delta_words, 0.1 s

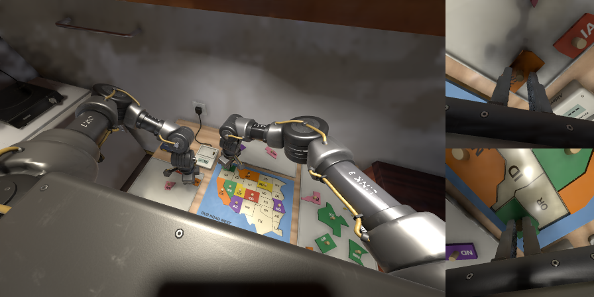R 33 691 353, 0 100 0, -69 0 -72, 10. L -149 695 282, 0 100 0, -9 0 100, 24. Base. Camera 727, 0 83 56, 100 0 0

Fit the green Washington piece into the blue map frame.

R down 3 away 1 close 10 L down 3 B500500500
